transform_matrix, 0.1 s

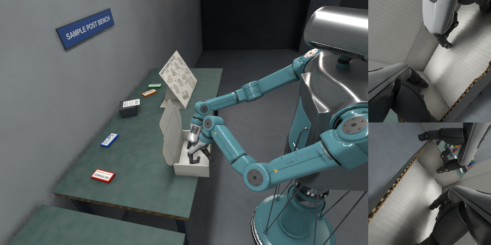R 598 -43 816, 21 -2 -98, 17 99 1, 60, tips 17 -6 123, 15 94 126, 6 43 74. L 527 101 854, -24 33 -92, -97 -10 22, 66, tips 16 12 123, 11 -96 126, 7 -44 74. Base. Camera 380 718 1604, 24 -75 -61, -97 -23 -10
right matrix: -0.962 0.169 0.215 0.598 0.168 0.986 -0.023 -0.043 -0.215 0.014 -0.976 0.816; gripper: 0.060; thumb: 0.017 -0.006 0.123; index: 0.015 0.094 0.126; middle: 0.006 0.043 0.074
left matrix: 0.021 -0.971 -0.237 0.527 -0.940 -0.099 0.326 0.101 -0.340 0.216 -0.915 0.854; gripper: 0.066; thumb: 0.016 0.012 0.123; index: 0.011 -0.096 0.126; middle: 0.007 -0.044 0.074
base: 0.000 0.000 0.000

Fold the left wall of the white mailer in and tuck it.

right matrix: -0.963 0.177 0.204 0.597 0.173 0.984 -0.037 -0.046 -0.207 -0.001 -0.978 0.800; gripper: 0.058; thumb: 0.020 -0.007 0.123; index: 0.015 0.090 0.127; middle: 0.007 0.043 0.074
left matrix: 0.070 -0.988 -0.134 0.533 -0.971 -0.098 0.217 0.103 -0.228 0.115 -0.967 0.863; gripper: 0.067; thumb: 0.015 0.012 0.123; index: 0.004 -0.100 0.123; middle: 0.006 -0.044 0.075
base: 0.000 0.000 -0.001
